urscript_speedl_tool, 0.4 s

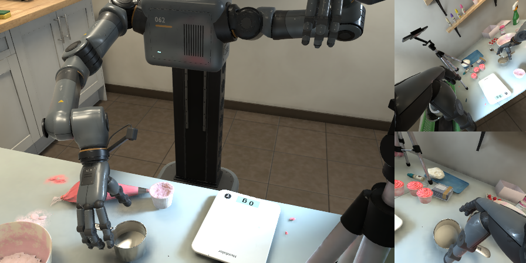R -175 580 532, 33 94 -7, -22 1 -97, 96, tips 17 -13 122, 29 106 123, 6 107 125, -18 107 121. L 243 219 726, 0 100 0, 28 0 96, 96, tips 17 13 122, 29 -106 123, 6 -107 125, -18 -107 121. Camera 670, 0 54 84, 100 0 0

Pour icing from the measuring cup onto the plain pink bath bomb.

speedl(in_tool([0.012, -0.001, 0.018, 0.00, 0.00, 0.00]), a=5) # right
rq_move(0) # right
set_thumb([0.000, 0.000, 0.000]) # right
set_index([0.000, 0.000, 0.000]) # right
set_middle([0.000, 0.000, 0.000]) # right
set_ring([0.000, 0.000, 0.000]) # right
speedl(in_tool([0.000, 0.000, 0.000, 0.00, 0.00, 0.00]), a=5) # left
rq_move(0) # left
set_thumb([0.000, 0.000, 0.000]) # left
set_index([0.000, 0.000, 0.000]) # left
set_middle([0.000, 0.000, 0.000]) # left
set_ring([0.000, 0.000, 0.000]) # left
